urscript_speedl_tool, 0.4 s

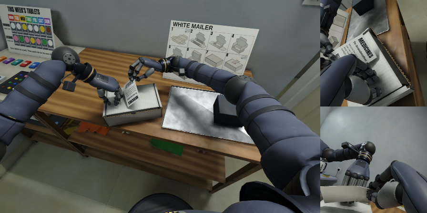R -117 368 466, -75 50 -44, -56 -83 -1, 0, tips 16 39 124, 22 48 125, 4 52 125, -12 47 122, -27 49 109. L -204 431 384, -9 100 -2, -98 -10 -19, 11, tips 15 -34 124, 21 -60 126, 4 -59 125, -13 -60 122, -27 -62 109. Base. Head -14 50. Camera 517, 0 77 64, 100 0 0

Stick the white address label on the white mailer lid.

speedl(in_tool([-0.012, -0.032, 0.005, 0.00, 0.00, 0.00]), a=5) # right
rq_move(255) # right
set_thumb([0.000, 0.000, 0.000]) # right
set_index([0.000, 0.000, 0.000]) # right
set_middle([0.000, 0.000, 0.000]) # right
set_ring([0.000, 0.000, 0.000]) # right
set_little([0.000, 0.000, 0.000]) # right
speedl(in_tool([0.000, 0.000, 0.000, 0.00, 0.00, 0.00]), a=5) # left
rq_move(220) # left
set_thumb([0.000, 0.000, 0.000]) # left
set_index([0.000, 0.000, 0.000]) # left
set_middle([0.000, 0.000, 0.000]) # left
set_ring([0.000, 0.000, 0.000]) # left
set_little([0.000, 0.000, 0.000]) # left
set_base([0.000, 0.000, 0.000])
set_head([0.00, 0.00])
